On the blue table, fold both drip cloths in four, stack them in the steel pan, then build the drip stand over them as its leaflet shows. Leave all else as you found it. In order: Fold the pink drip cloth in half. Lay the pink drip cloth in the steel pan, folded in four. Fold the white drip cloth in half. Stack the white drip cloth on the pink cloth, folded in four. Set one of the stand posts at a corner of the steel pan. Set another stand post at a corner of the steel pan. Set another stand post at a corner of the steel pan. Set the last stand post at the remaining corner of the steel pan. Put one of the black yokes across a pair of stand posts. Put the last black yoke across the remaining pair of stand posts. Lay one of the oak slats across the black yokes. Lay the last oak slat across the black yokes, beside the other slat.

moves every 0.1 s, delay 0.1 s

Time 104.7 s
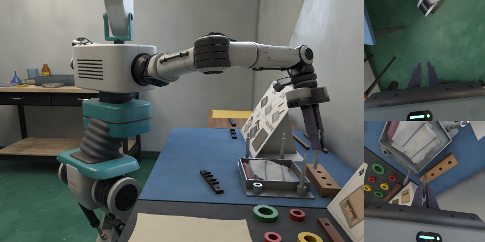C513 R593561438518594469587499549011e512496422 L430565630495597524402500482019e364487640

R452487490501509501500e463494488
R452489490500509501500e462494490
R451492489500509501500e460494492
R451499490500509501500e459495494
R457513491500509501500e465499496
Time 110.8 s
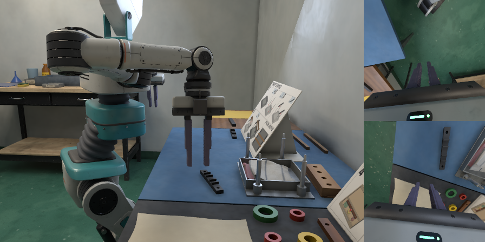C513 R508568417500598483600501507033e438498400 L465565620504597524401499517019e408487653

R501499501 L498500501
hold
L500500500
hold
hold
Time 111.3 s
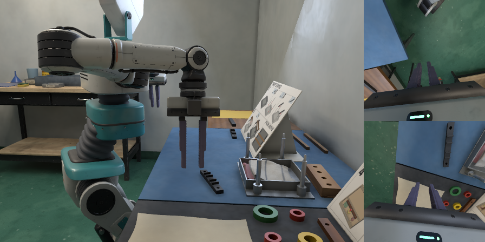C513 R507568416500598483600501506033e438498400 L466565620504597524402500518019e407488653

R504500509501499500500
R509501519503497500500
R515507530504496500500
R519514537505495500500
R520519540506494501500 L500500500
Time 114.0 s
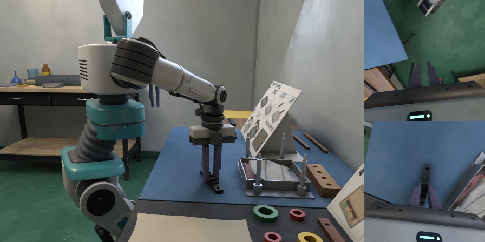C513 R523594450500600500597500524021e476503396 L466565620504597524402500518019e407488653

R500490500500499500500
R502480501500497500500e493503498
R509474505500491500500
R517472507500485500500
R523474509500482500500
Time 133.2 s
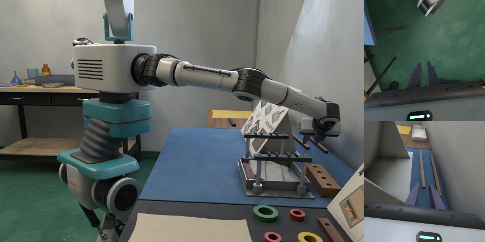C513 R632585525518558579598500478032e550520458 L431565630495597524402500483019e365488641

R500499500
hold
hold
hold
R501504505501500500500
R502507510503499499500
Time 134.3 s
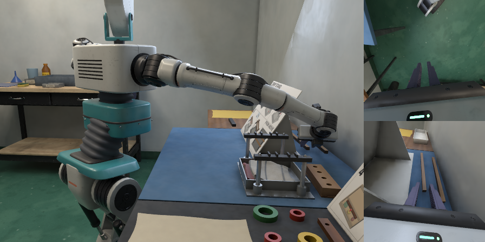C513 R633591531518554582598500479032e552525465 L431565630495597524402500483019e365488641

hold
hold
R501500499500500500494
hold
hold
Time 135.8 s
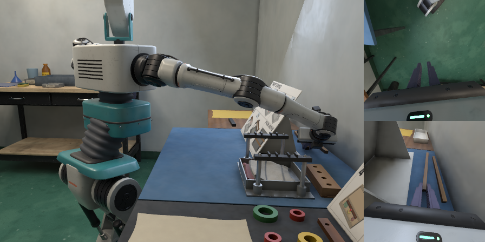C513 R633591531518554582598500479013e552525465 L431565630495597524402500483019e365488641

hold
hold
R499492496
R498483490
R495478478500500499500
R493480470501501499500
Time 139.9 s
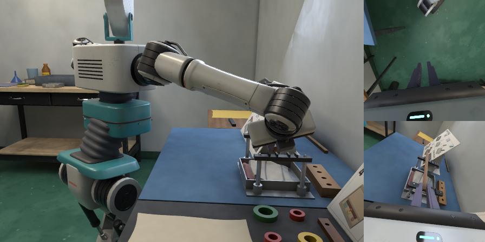C513 R562557426523552582596472491013e488503414 L431565630495597524402500483019e365488641

hold
R500503503
R501506504
R501506503
R500505501
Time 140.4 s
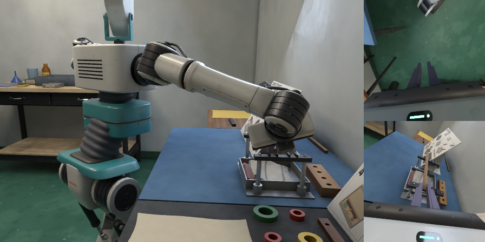C513 R562559427523552582596472491013e487504414 L431565630495597524402500483019e365488641

R499504500
R500503500
R499502500
R498502500501500502500
R499502500501500508500
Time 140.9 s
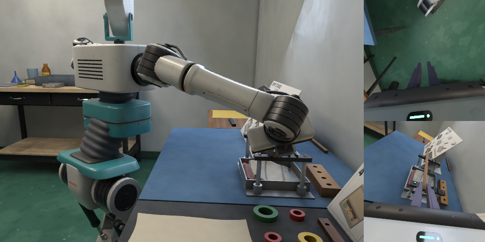C513 R561561427522552582596473491013e488505414 L431565630495597524402500483019e365488641

R501502500502499515500
R502503500502499518500
R502504500501500517500
R501502500501500510500
hold
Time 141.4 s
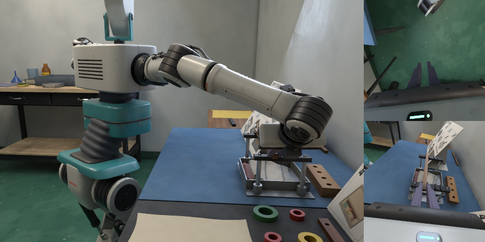C513 R562562427507554584600500492013e501505416 L431565630495597524402500483019e365488641

R500500500
hold
R500500500500500500514
hold
hold
hold
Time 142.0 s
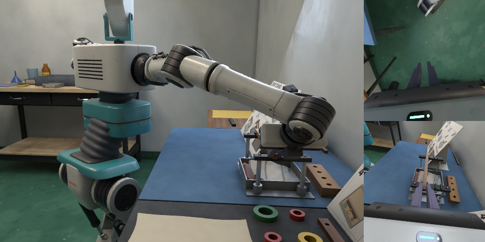C513 R562562427507554584600500491027e501505416 L431565630495597524402500483019e365488641

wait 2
R500499500
R500490500
R502481503
R512481514500502499500
R524487526500503499500
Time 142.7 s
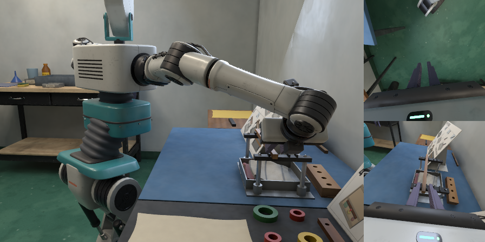C513 R563557429508554584600500491027e500501416 L431565630495597524402500483019e365488641

R531495534500503499500
R534502537500504498500
R535505538500504498500
R535507538500504498500e515498504
R535509537500504498500e516500505
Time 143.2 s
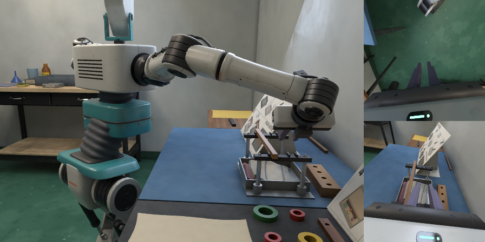C513 R581556448514554583599497485027e504499418 L431565630495597524402500483019e365488641

R535510537500504498500
R535510537500505498500
R535510537500505498500
R534511536500504498500
R534511536500504498500
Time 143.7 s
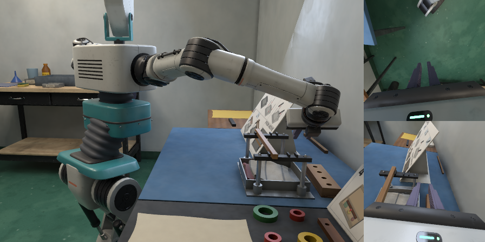C513 R600562469522554581597494478027e515502422 L431565630495597524402500483019e365488641

R534512537500504498500
R534512537500504498500
R534512536500504498500
R534513535499504498500
R534514536499505498500
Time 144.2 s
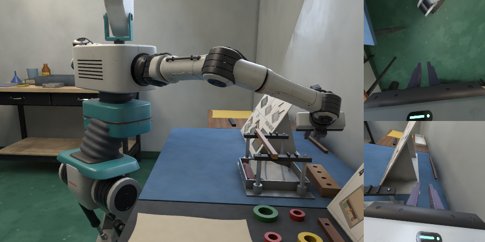C513 R618569490529553580595491471027e530507431 L431565630495597524402500483019e365488641

R534514536500505498500
R533514535500504498500
R533516535499504498500
R532518534500504498500
R530520532500504498500
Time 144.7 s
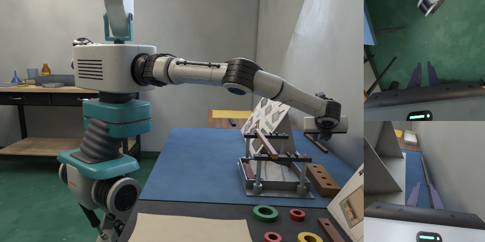C513 R637577510536552577593488464027e545515447 L431565630495597524402500483019e365488641

R522520522499504499500
R512518512
R505510504500501499500
hold
hold
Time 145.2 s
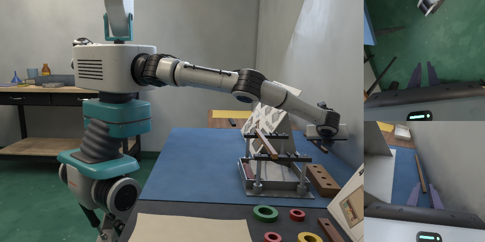C513 R645585519540552576591487461027e549521456 L431565630495597524402500483019e365488641

hold
R503502502
R505505505
R505506506
R504506504
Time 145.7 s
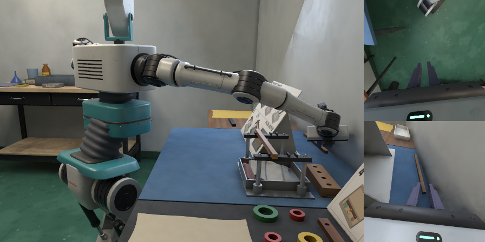C513 R646586520540552576591487461027e551522460 L431565630495597524402500483019e365488641

R503506502
R501507501
R500507500
R500507500
R497504501500501500500
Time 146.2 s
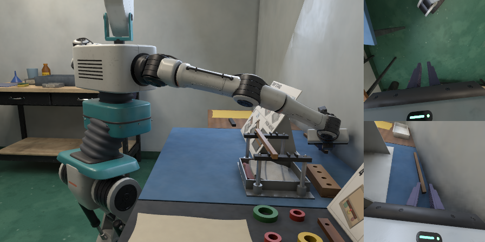C513 R647590521540552576591487461027e551525462 L431565630495597524402500483019e365488641

R493501502499501501500
R489500502497499504500
R485501502496497506500
R483502503496497507500
R482502502496496508500e500489498
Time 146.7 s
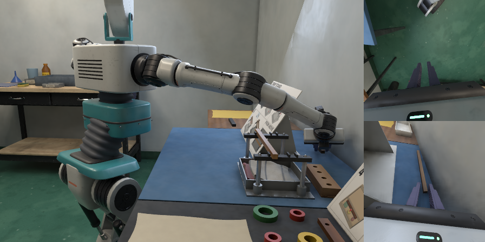C513 R641591522536558574592491463027e550521458 L431565630495597524402500483019e365488641

R483501503496496507500
R485501503496496506500
R488502502497497505500
R493501501499498503500
R496501501500498502500
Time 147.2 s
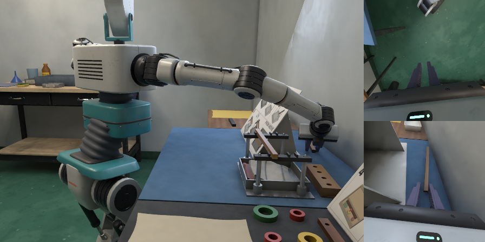C513 R634592523524566571595499469027e550518458 L431565630495597524402500483019e365488641

R499500501500499501500
hold
hold
R503500498
R505500497500500500473
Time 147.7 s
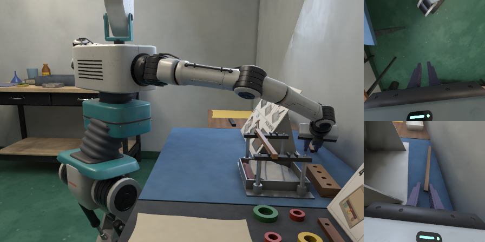C513 R633592523522566572595500470027e551518459 L431565630495597524402500483019e365488641

R504500498
hold
hold
R500500500
hold
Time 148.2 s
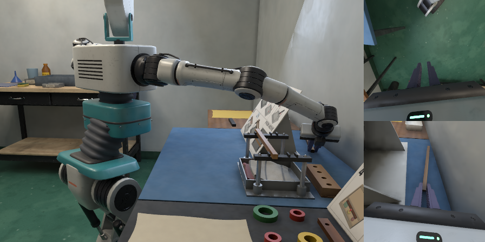C513 R635592523522566572595500470013e551519460 L431565630495597524402500483019e365488641

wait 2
R499492496
R497483491
R494478480500500499500
R492479473
R494487480
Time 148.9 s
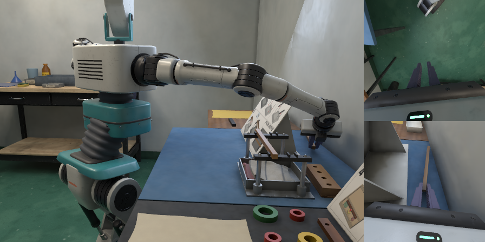C513 R633585516523566571595499470013e547515451 L431565630495597524402500483019e365488641

hold
hold
hold
R496490482500500499500
R491480465500500498500
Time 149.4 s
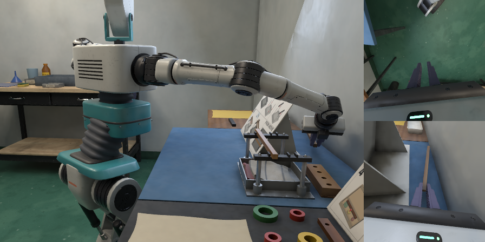C513 R631582512523566571596499470013e545514448 L431565630495597524402500483019e365488641

R488476458500500498500
R487477460500500498500
R486478460500500498500
R485479460499500498500
R484479460499501498500
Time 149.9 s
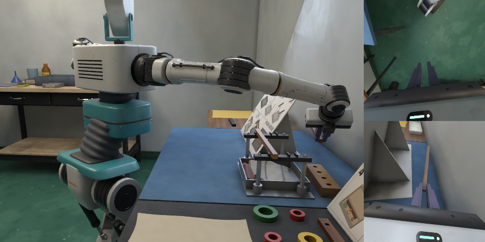C513 R625570489526566571595495470013e532511433 L431565630495597524402500483019e365488641

R483480461499501497500
R482481461499501496500e473500480
R480482461499501496500e472501481
R479482462499501496500e471500483
R478483462499501496500
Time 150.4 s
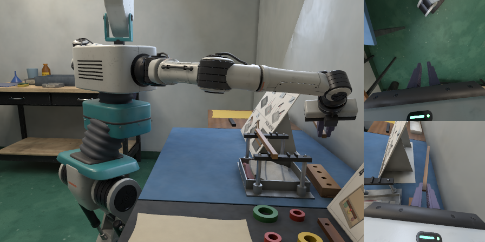C513 R615559467532566568594487468013e516510422 L431564630495597524402500483019e365487641

R477485462499501496500
R476486461499501496500
R475488461499500497500
R474491462499500497500
R473494462499500497500
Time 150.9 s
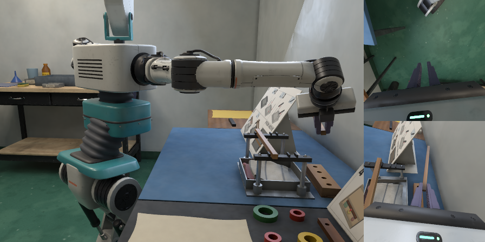C513 R602551446538565566592480467013e501509416 L431565630495597524402500483019e365487641

R472495463499499496500
R471497464499498497500
R469499467499497497500
R468502478499492498500
R469505491500487499500
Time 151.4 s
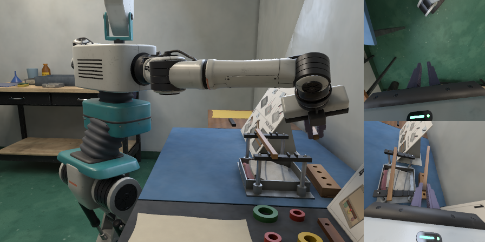C513 R585550426540563566592473471013e491510414 L431565630495597524402500483019e365487641

R475509501500485500500
R481511506500487500500
R489514505500492500500
R496515503500496500500
R499510501
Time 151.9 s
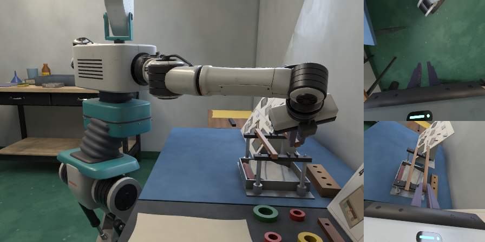C513 R575556427526563573595472491013e492513414 L431565630495597524402500483019e365487641

hold
R500500500
R500500500
R500501500
R500505500
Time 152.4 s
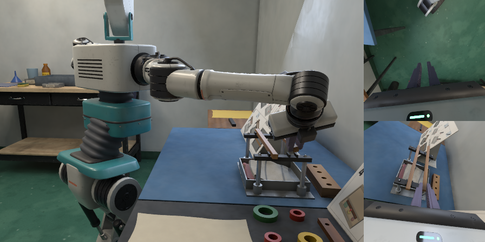C513 R575557427525563573596472492013e492513414 L431565630495597524402500483019e365487641

R500509500
R501509500
R500505500
R499503500
R498502500500500502500
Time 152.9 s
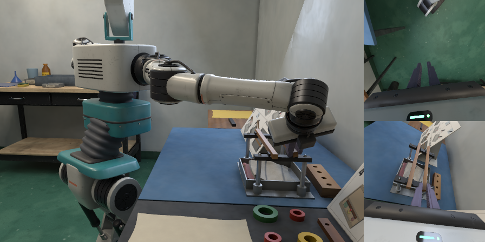C513 R575561427525563573596472491013e492515414 L431565630495597524402500483019e365487641

R499502500501500508500
R500502500501500515500
R502503500501500518500
R502503500501500517500
R501502500501500510500
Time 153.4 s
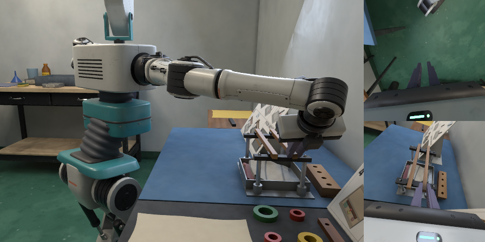C513 R575562427508566575600497491013e507512418 L431565630495597524402500483019e365487641

hold
hold
hold
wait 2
R500500500500500500514
hold
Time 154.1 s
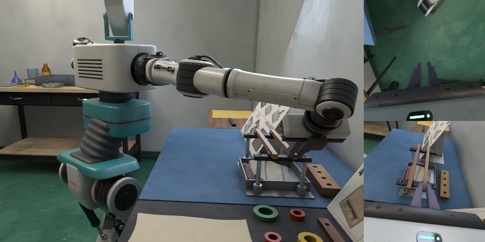C513 R575562427507566575600500491013e508512418 L431565630495597524402500483019e365487641

hold
hold
hold
hold
R500495500
R500484500
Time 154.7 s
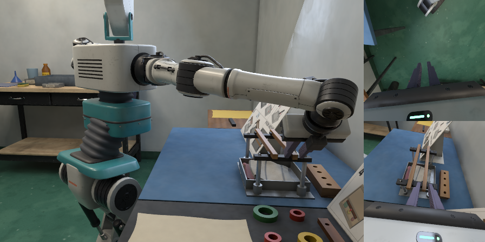C513 R575562427507566575600500491027e508511418 L431565630495597524402500483019e365487641

R495475504500500501506
R486471511
R475472518500500500523e459490489
R466475525e448494490
R461479530
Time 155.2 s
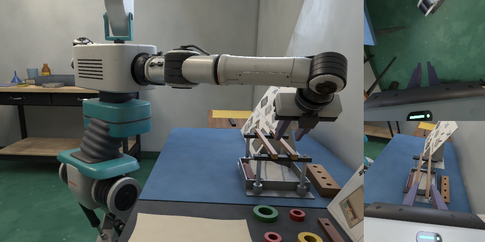C513 R567549432506567574600500491050e492505414 L431565630495597524402500483019e365488641

R460483531
R467491526e460505500
R478501517e478526499
R487507510e494553501
R493507505e503553503
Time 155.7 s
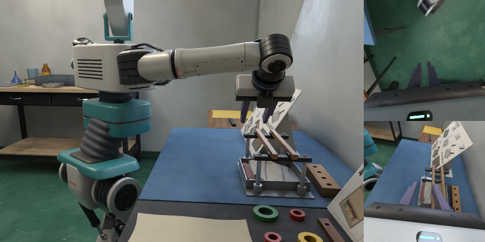C513 R550544445507567574600500491050e474516414 L431565630495597524402500483019e365488641

R498503502e505525502
Re502506501
hold
hold
hold
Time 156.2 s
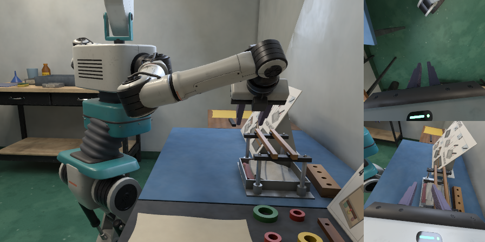C513 R549545446507566575600500491050e475523414 L431565630495597524402500483019e365487641

hold
hold
hold
hold
hold
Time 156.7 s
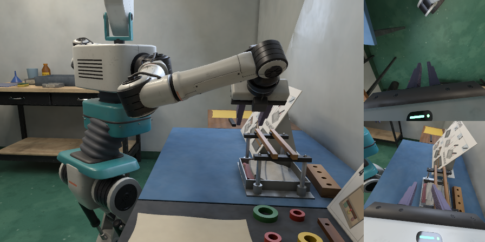C513 R549545446506566575600500491050e475523414 L431565630495597524402500483019e365488641

hold
hold
hold
hold
hold
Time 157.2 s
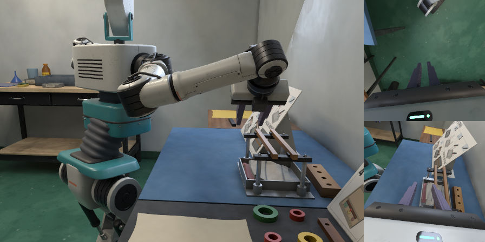C513 R549545446506566575600500491050e475523414 L431565630495597524402500483019e365488641

done
